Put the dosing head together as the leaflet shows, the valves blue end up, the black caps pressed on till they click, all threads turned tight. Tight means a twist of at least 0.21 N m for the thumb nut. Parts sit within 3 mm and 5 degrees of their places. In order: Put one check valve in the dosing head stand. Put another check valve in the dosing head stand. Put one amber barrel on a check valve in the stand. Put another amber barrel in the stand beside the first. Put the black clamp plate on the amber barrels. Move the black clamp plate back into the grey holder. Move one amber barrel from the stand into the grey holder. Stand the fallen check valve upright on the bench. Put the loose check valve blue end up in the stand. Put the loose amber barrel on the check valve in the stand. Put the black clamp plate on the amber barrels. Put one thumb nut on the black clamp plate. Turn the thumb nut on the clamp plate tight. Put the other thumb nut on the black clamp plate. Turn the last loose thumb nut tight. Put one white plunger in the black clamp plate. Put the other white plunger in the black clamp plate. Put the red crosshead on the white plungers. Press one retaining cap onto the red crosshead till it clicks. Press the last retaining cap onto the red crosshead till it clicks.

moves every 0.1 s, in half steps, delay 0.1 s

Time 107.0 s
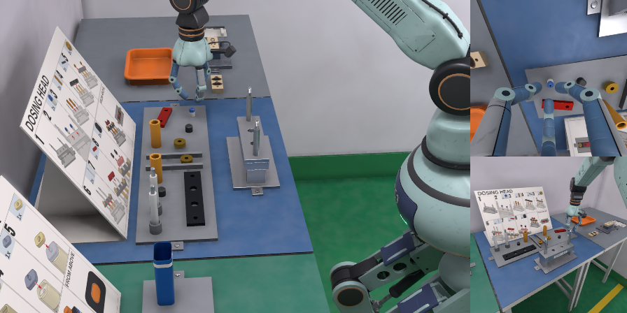C534 R476689593501600500444500417026t500479647i518511647m482511647e545585557

R493512499
R495512498501502502500
R497508499501502502500
hold
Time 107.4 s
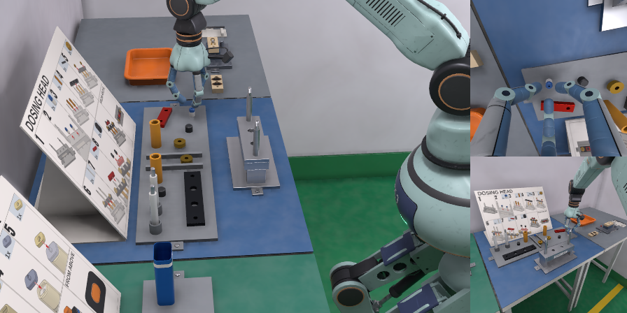C534 R475691592500600500442500419026t500479647i518511647m482511647e543587557

hold
R500510500
R502522499
R502524499499500498500
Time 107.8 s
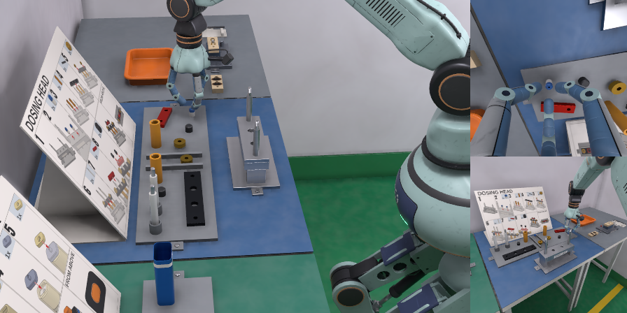C534 R475693592500600500442500419026t500479647i518511647m482511647e543588557

R500520500
R500516500
R500512500
hold
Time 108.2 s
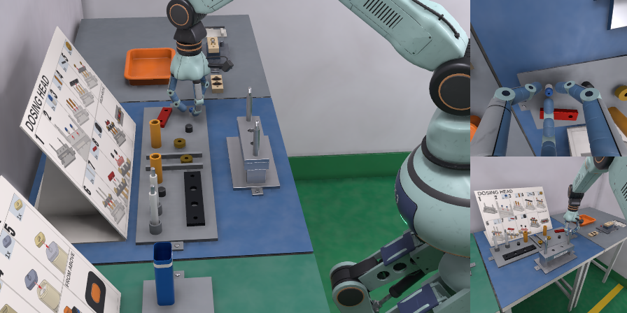C534 R475697592501600500442500419026t500479647i518511647m482511647e542590558

R500502500
Rt500505500i495497500m505497500
hold
Rt500505500i495497500m505497500
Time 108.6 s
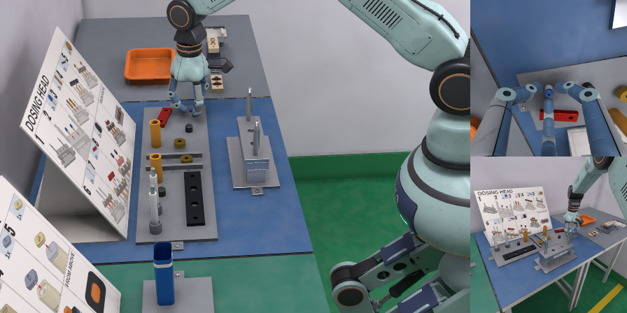C534 R475698592501600500442500419021t500481647i516509647m484509647e541590558

Rt500505500i495497500m505497500
Rt500505500i495497500m505497500
Rt500505500i495497500m505497500
Rt500503498i496497497m504497497
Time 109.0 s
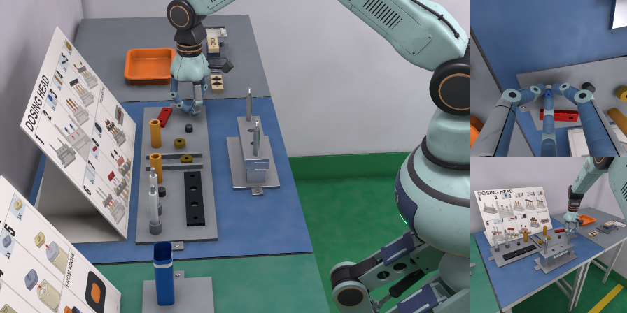C534 R475698592501600500442500419011t500486647i512507648m488507648e541590558

Rt500507496i491494494m510494494
Rt500511493i486492490m514492490
Rm514492491
hold
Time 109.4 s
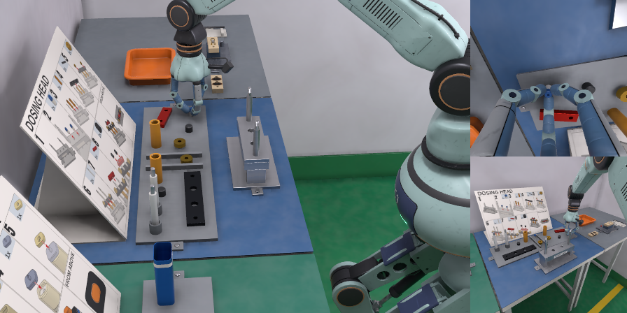C534 R475698592501600500442500419008t500487646i510506646m490506647e541590558

Rt500510495
Ri487493493
hold
hold
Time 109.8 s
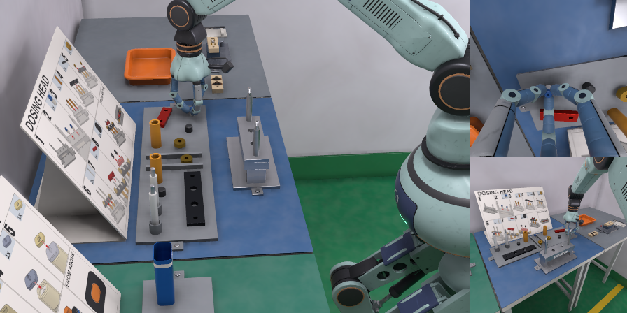C534 R475698592501600500442500419008t500487646i510506646m490506646e541590558

R499482498
R503462497
R513444484501498502500
R525434471499496503500
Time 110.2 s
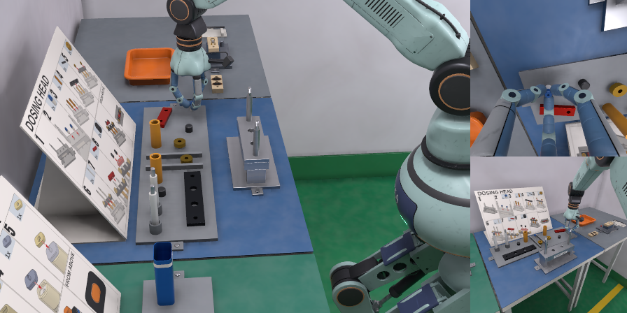C534 R476692591501600500442500419008t500487646i510506646m490506646e543588557

R537426457499494503500
R545426447500494500500
R551430438500494500500
R555436433500492500500
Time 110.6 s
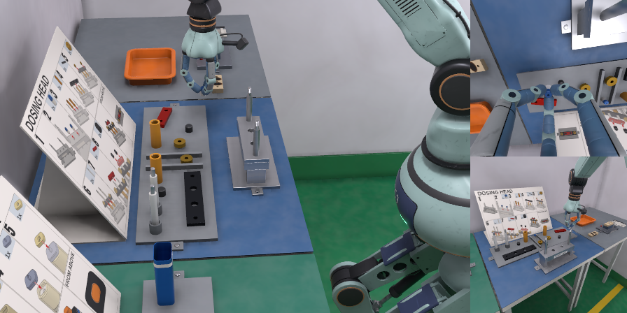C534 R484676581499600500445499416008t500487646i510506646m490506646e553574550

R556442432498492501500
R558448429498494501500
R562456425500494500500
R565470422500494500500m513491492
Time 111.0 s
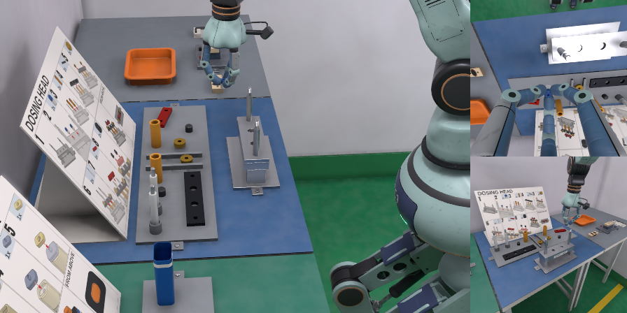C534 R497664566497600500450499414008t500487646i510506646m490506646e569561540

R562504425498492501500
R552538438
R534560460499494498500
R515570483
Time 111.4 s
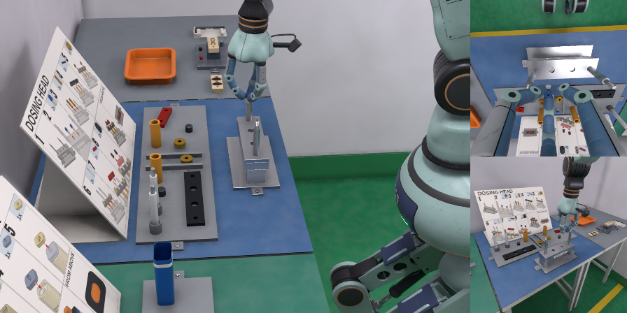C534 R509667551496600500454498411008t500487646i510506646m490506646e581555533

R502560495
R500540500498500501500
R500528500
R500518500
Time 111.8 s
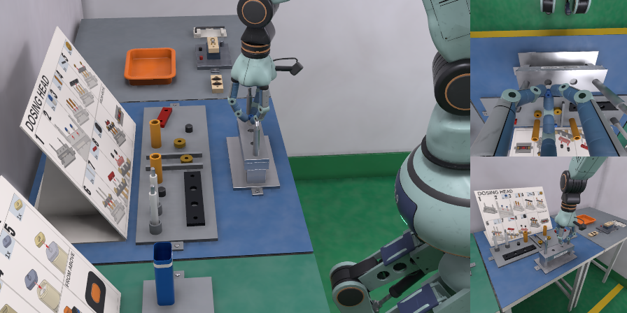C534 R510679550496600499455498411008t500487646i510506646m490506646e576557534

R500510500
hold
hold
hold
R500502500
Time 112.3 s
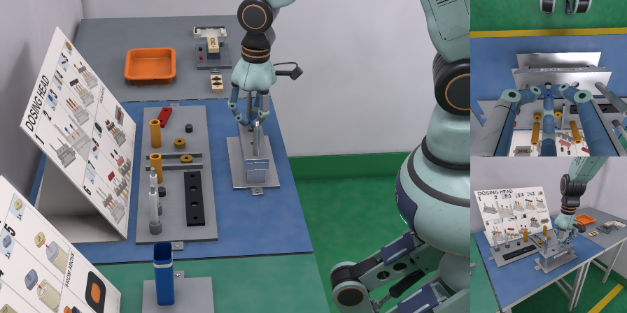C534 R510681550496600499455498411008t500487646i510506646m490506646e574558535

R501506502
R501508502
R500508500
R500508500
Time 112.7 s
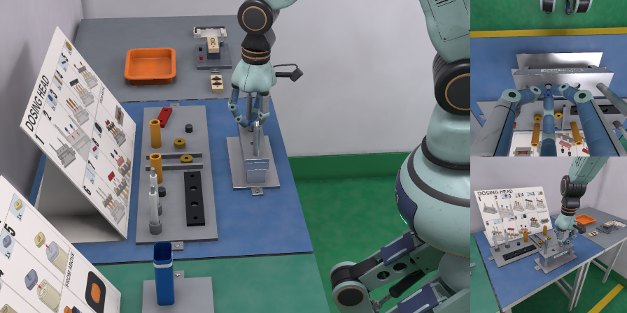C534 R510682551496600499455498411008t500487646i510506646m490506646e573559535

R500508500
R500510500
R500512500
hold
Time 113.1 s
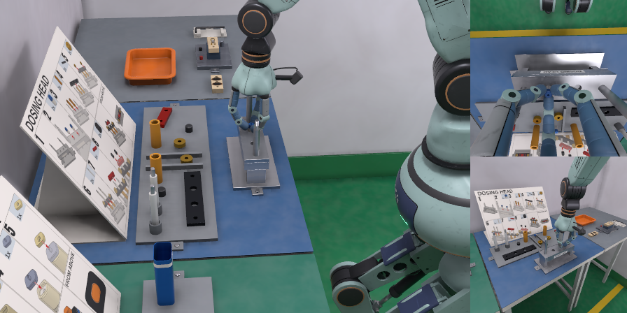C534 R511684550496600499455498411008t500487646i510506646m490506646e572559535

hold
hold
Rt500505497i493496496m507495496
Rt500499500i500499500m501500500
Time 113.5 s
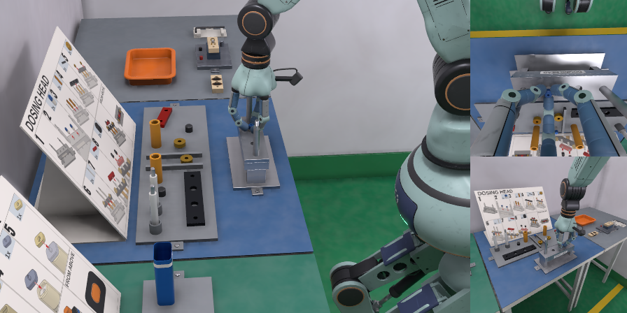C534 R511684550496600499455498411008t500487646i510506646m490506646e572559535

Rt500498500i502501500m498501500
Rt500496500i504502500m497502500
Rt500494500i506504500m494503499
Rt500493500i507504500
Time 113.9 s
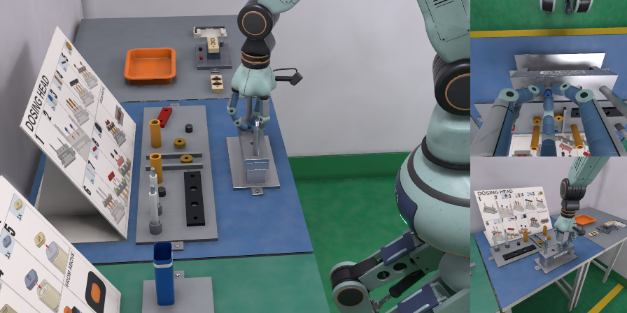C534 R510684550496600499455498411014t500484646i513507646m487507647e572559535

Rt500494501i506504500
Rt500495501i505503501
Ri502502500m500501500
Rt500503499i495497498m505497498
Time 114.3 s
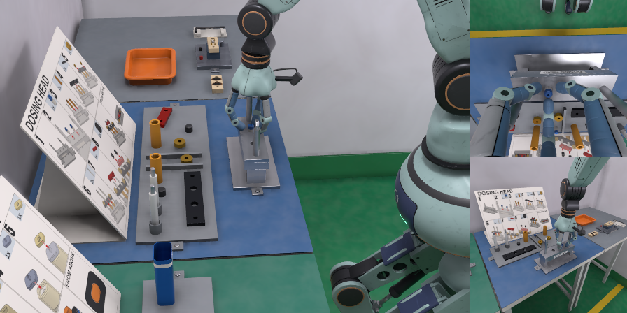C534 R510684550496600499455498411026t500478646i519511646m482510646e572559535

Rt500508497i489493495m511494495
Rt500511496i486492494m513493494
hold
Rt500502499i497498499m502499499
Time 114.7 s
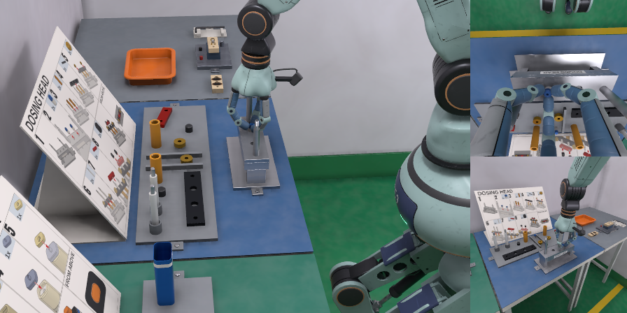C534 R510684550496600499455498411010t500485644i511506643m491505643e572559535

R500486500t500499501i501500501m498501501
R500464500t500498502i502501502m497502502
R497438499502498499500t500499500i501500500m499501500
R490418497502494499500t500501499i499499499m502499499
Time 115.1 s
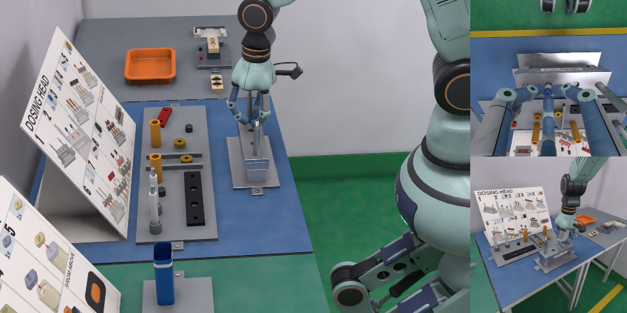C534 R510679550496600499455498411014t500483645i512507645m488506644e574558535

R462426492504490498500t500500499i502501500m497502500
R425460485507484497500t500498501i504503502m495503502
R399498480507480497500t500496502i505503503m494503503
R395522480507480497500i504503502m496503502
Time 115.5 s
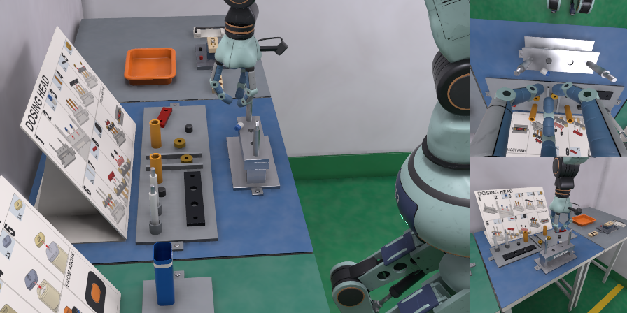C534 R499667548498600503464502407018t500482645i514508645m486508645e576557533

R397536481507482497500m497502501
R402546482508482499500
R402554482508480499500i501500500
R406558482506480498500t500499500i501500500
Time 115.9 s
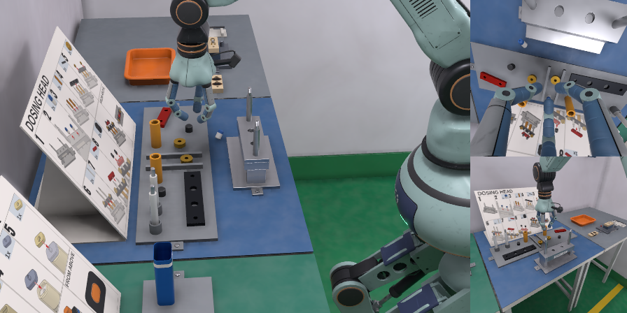C534 R477675544500600509478509403025t500480646i517510646m482510646e556569533

R417558482506482498500
R432556487506486500500
R451548490504488500500
R470538495502490499500
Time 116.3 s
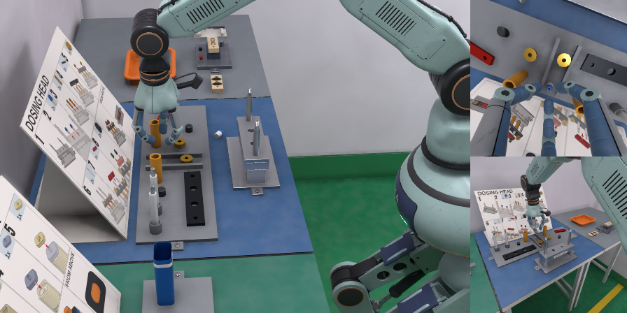C534 R460687541501599513490513401026t500479646i518510646m482511646e539586531

R484524498
R496512500501498502500
hold
hold
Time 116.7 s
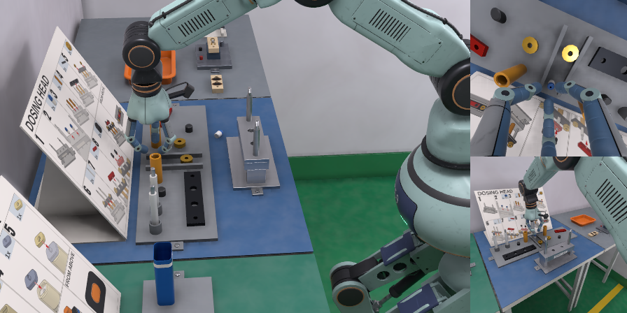C534 R457691541501599514494514401026t500479646i518510646m482511646e535592530

hold
R499510498
R499522498
R499526498
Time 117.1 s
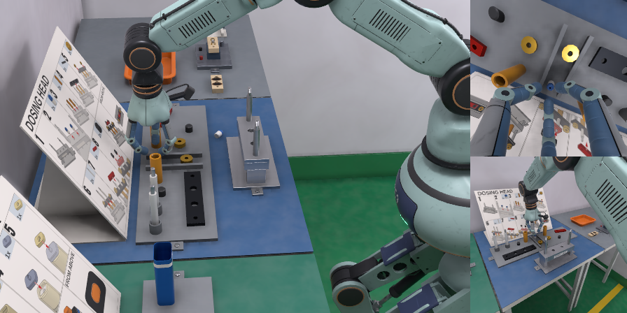C534 R457693540501599514494514401026t500479646i518510646m482511646e535592530

R499522498
R500516500
R502512499
R500506500
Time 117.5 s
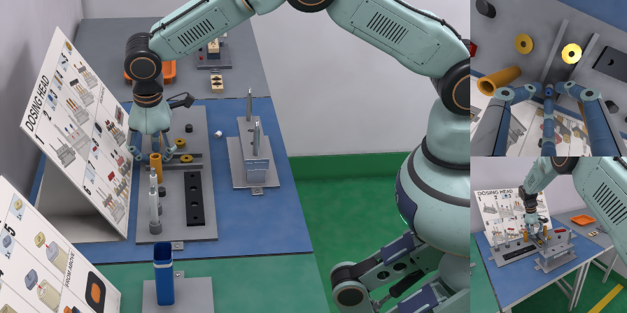C534 R457697540501599514494514401026t500479646i518510646m482511646e534594530

R500502500
hold
Rt500504500i496498500m504498500
hold
Rt500504500i496498500m504498500
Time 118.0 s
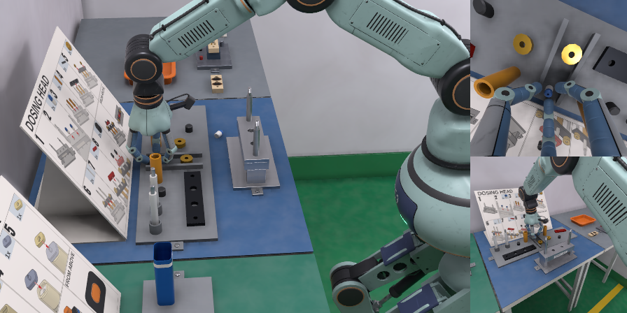C534 R457698540501599514494514401024t500480646i517510647m483510646e534594530

Rt500504500i496497500m504498500
Rt500504500i496498500m504498500
Rt500504500i496497500m504497500
Rt500504500i495497500m504497500
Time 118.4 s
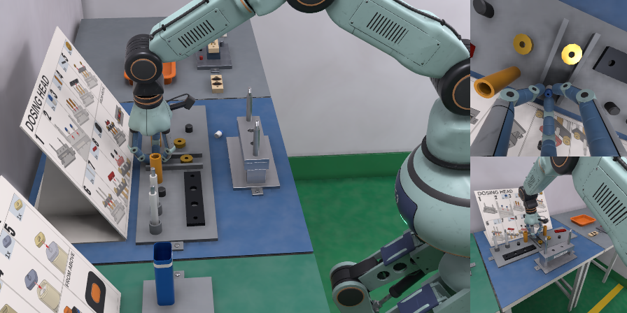C534 R457698540501599514494514401013t500485646i512507647m487508646e534594530

Rt500502499i497498498m503498498
Rt500506497i492496495m508496495
Rt500510495i487493492m513493492
Rt500510494i487493492m513493492
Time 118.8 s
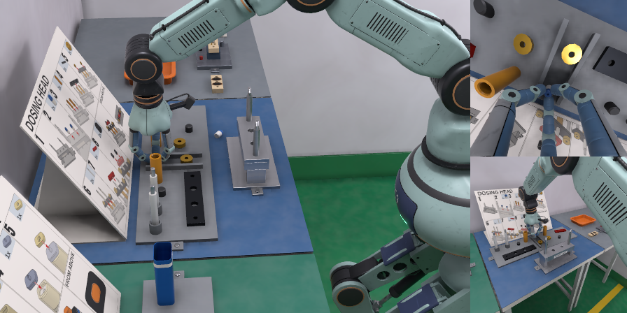C534 R457698540501599514494514401010t500486646i511506646m489507646e534594530

Rt500510495
hold
Rm512492493
hold
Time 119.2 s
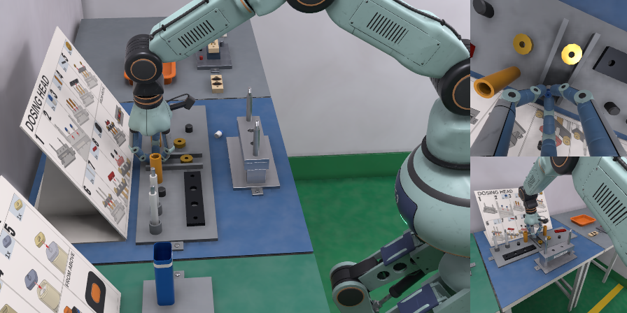C534 R457698540501599514494514401009t500487646i510506646m489507646e534594530

R500498500
R502482499500502500500
R508462499
R530446499498506501500
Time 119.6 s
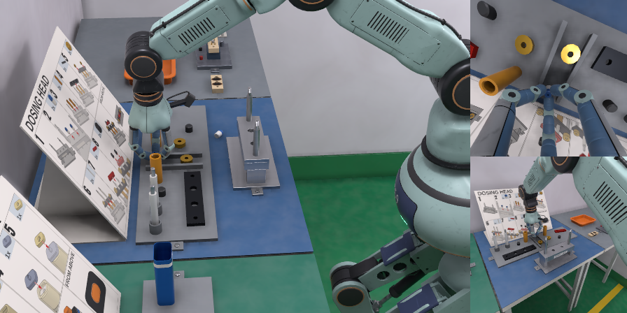C534 R458695540501599514493514401009t500487646i510506646m489506646e534593530

R553440498498508501500
R575434498496510502500
R587436495496512502500
R593438495496512500500
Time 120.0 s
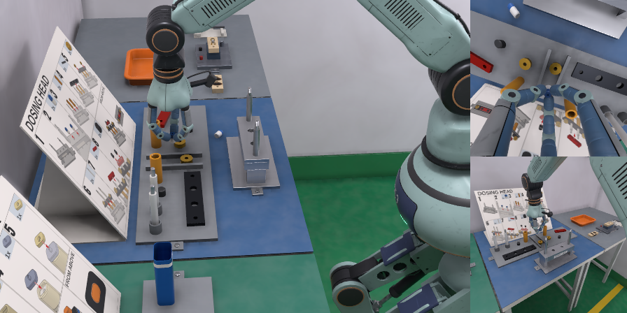C534 R470682540500599512486512402008t500487646i510505646m489507646e545579530

R595442496496512500500
R600448496496512500500
R602456495496512500500
R604470495496512500500
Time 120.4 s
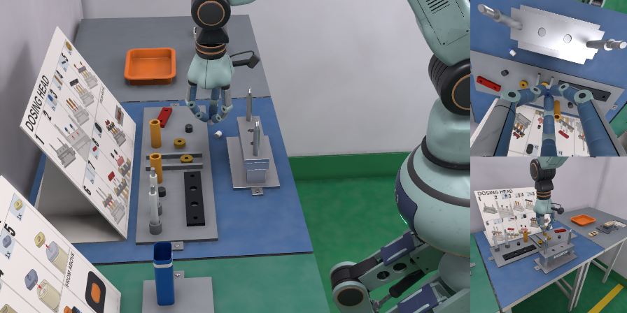C534 R492669538499600509478509403008t500487646i510505646m489507646e564563530

R604488495497514499500
R576524497497510499500i489494494m512491493
R543554500497508499500
R518558501
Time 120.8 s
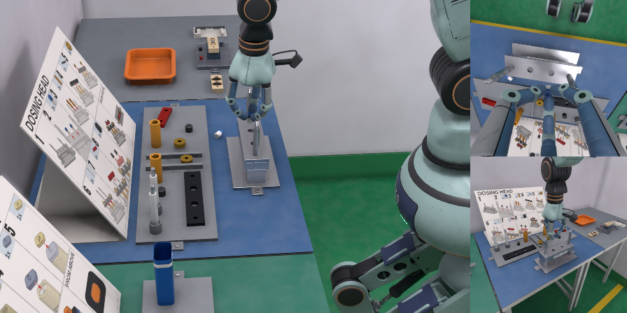C534 R510671537499600507469506405008t500487646i510505646m489506646e581555530

R504546500
R500532500
R500522500
hold
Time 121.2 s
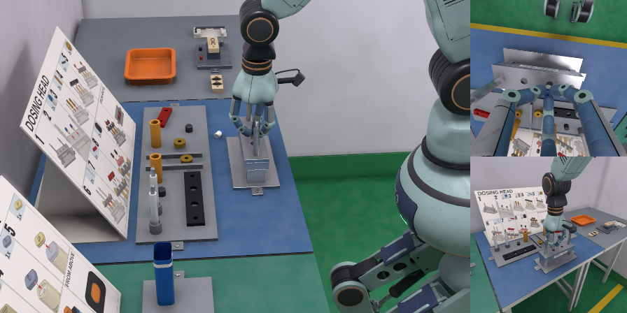C534 R512680537500600507468506405008t500487646i510506646m489506646e576557530

hold
hold
R502504499494500502500
R502508499491500506500
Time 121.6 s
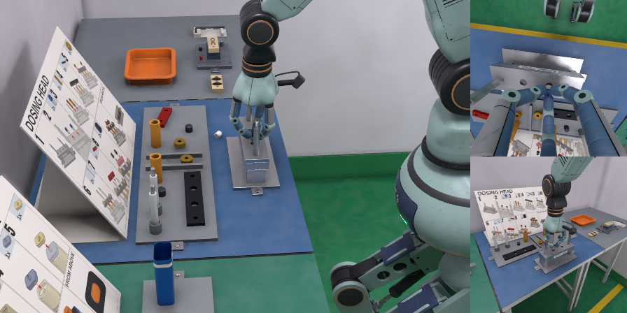C534 R512681537499600506468505405008t500487646i510506646m489506646e575558530

R500508500
R500506500
R500508500
R500508500
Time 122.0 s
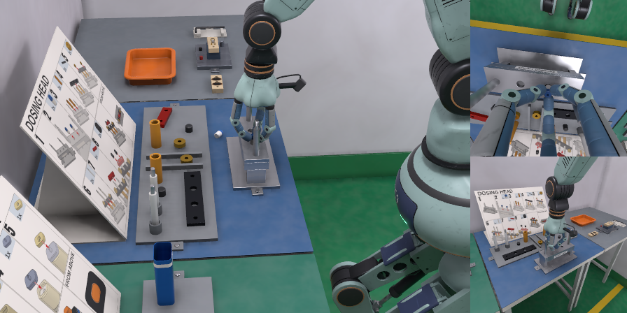C534 R512682537497600503468502405008t500487646i510506646m489506646e575558531

R500508500
R500508500
hold
hold
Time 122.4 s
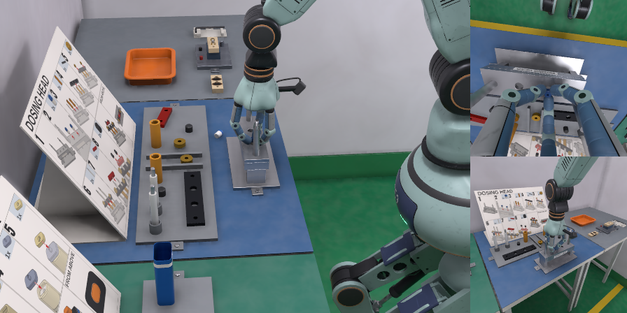C534 R512684537497600503468502405008t500487646i510506646m489506646e574558531

hold
Rt500505497i495497497m506495496
Rt500501500i499500500m501500500
Rt500498500i502501500m498501500
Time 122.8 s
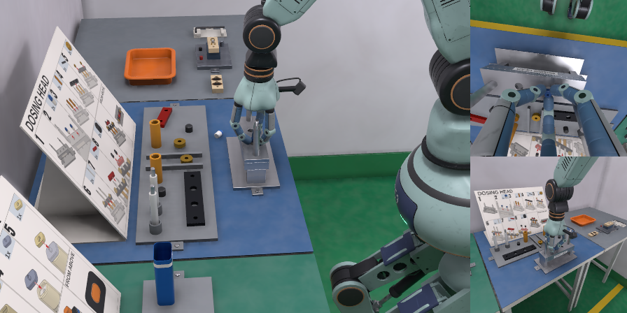C534 R512684537497600503468502405009t500486646i510506646m489506646e574558531

Rt500496500i504502500m497502500
Rt500494500i506503500m495503500
Ri506503500
Rt500498500
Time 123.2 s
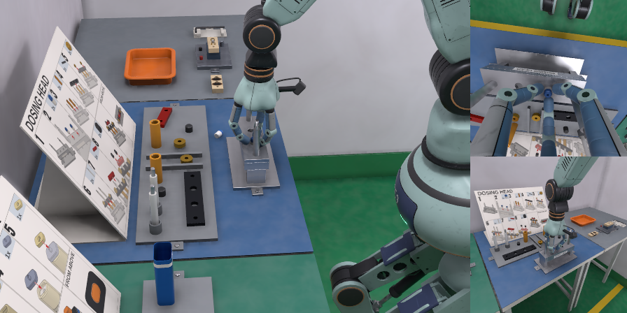C534 R512684537497600503468502405019t500481646i515508646m485509646e574558531

hold
hold
hold
R500480500i500500501
R500456500t500493501i505504501m494503500
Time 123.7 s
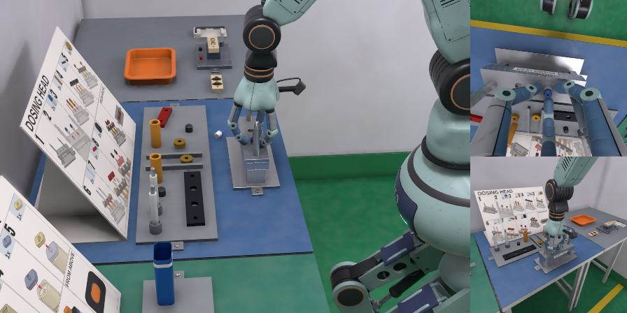C534 R512684537497600503468502405024t500480646i518510646m483510647e574558531

R500434500t500493500
R495420498
R474420493499498498500
R449430486
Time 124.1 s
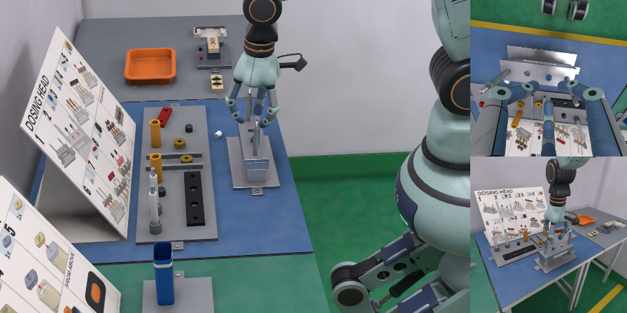C534 R511668537497600503468502405036t500474646i522513647m477513647e582555530

R425458481499498498500
R411486478499498498500
R404510476499498498500
R404524476497498499500
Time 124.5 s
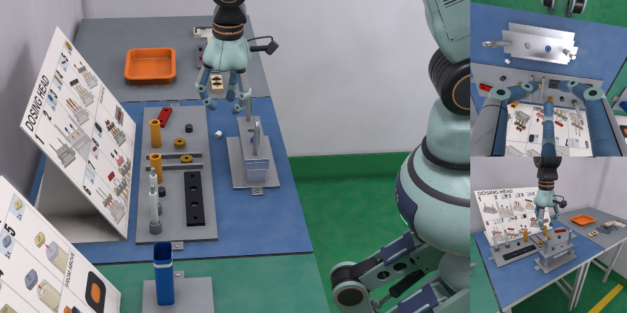C534 R494660533499600502470502405037t500473646i522514647m477513647e575558530

R409536477498496501500
R411542478498496501500
R414548479
R421552480498498501500
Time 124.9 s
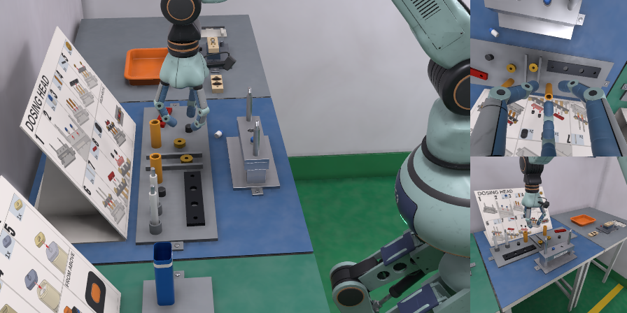C534 R474668528500600501472501404037t500473646i522514647m477513647e556569529

R438550484
R452544487
R469536493
R481528497
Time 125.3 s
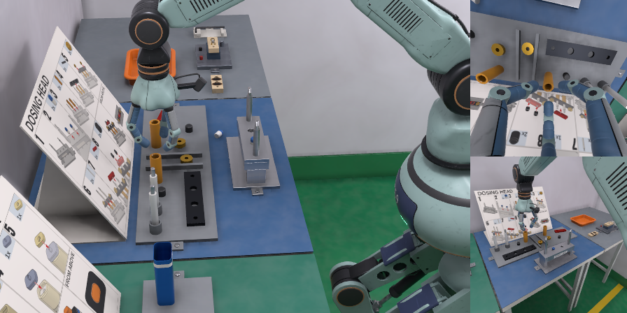C534 R461678524501600501473501404037t500473646i522514647m477513647e543582527

R493516499500498500500
R497506499
hold
hold
R501512502
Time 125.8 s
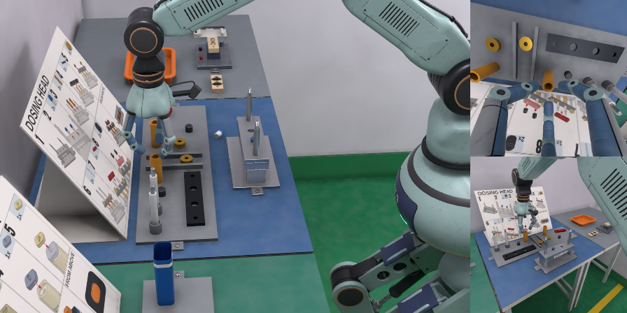C534 R460681524501600501474501404037t500473646i522514647m477513647e540585527

R501526502498502501500
R500528500
R500524500
R500520500
